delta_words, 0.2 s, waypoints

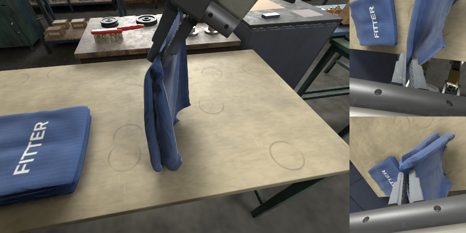R 8 119 423, -48 88 7, 87 48 -13, 7. L -21 119 221, -47 88 7, 87 48 -13, 7. Base. Head 0 49. Camera 1257, 0 75 66, 100 0 0

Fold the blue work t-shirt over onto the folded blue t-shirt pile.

R right 7 up 20 away 14 tipaway 1 cw 4 tipleft 4 close 1 L left 9 up 20 away 16 tipaway 1 cw 4 tipleft 5 close 1 B500500500
